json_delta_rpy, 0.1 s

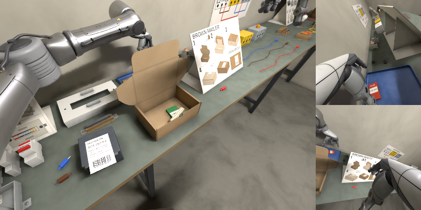R 551 -375 400, 0 0 -100, 100 0 0, 104, tips 9 -10 133, 25 112 135, 7 113 135, -11 113 131. L 825 -7 152, -2 -2 -100, -83 56 1, 73, tips 9 10 133, 17 -112 134, 7 -47 80, -11 -44 71. Base. Camera 136 -9 507, 68 -6 -73, -9 -100 0

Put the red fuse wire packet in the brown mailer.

{"left": {"position": {"x": 10.1, "y": 3.8, "z": -20.6}, "rotation": {"roll": 0.1, "pitch": -0.2, "yaw": 0.8}}}
